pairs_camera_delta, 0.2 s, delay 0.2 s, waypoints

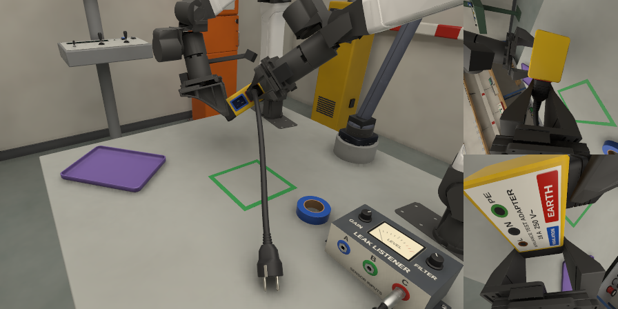R -13 -107 752, 22 96 15, -5 16 -99, 64. L 53 -143 696, -76 43 49, 55 83 12, 25. Camera 1232, 2 -87 -50

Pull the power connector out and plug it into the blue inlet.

R: position x=+0 y=+0 z=+0 rotation rx=+0.0 ry=+0.0 rz=+0.1 grip=-10 | L: position x=+0 y=+0 z=+0 rotation rx=-0.6 ry=+0.3 rz=-0.5 grip=-10
